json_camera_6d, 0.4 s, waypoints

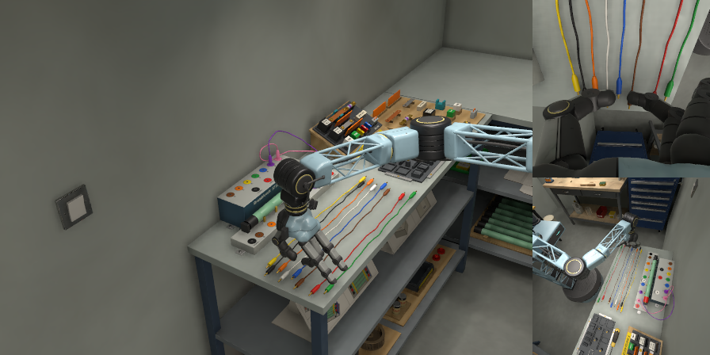R 92 234 1610, 7 84 53, 81 27 -53, 17, tips 0 -21 157, 30 124 158, 0 19 160, -30 125 157. Base. Camera 1099, -7 -85 -52
{"arm": {"position": [0.092, 0.234, 1.610], "rotation": [0.588, -0.470, 0.659, 0.805, 0.265, -0.530], "gripper": 0.017, "thumb": [0.000, -0.021, 0.157], "index": [0.030, 0.124, 0.158], "middle": [0.000, 0.019, 0.160], "ring": [-0.030, 0.125, 0.157]}, "base": [0.000, 0.000, 0.000]}

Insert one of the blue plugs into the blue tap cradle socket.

{"arm": {"position": [0.097, 0.272, 1.634], "rotation": [0.587, -0.469, 0.660, 0.806, 0.265, -0.529], "gripper": 0.017, "thumb": [0.000, -0.021, 0.158], "index": [0.030, 0.125, 0.157], "middle": [0.000, 0.020, 0.160], "ring": [-0.030, 0.125, 0.157]}, "base": [0.000, 0.000, 0.000]}
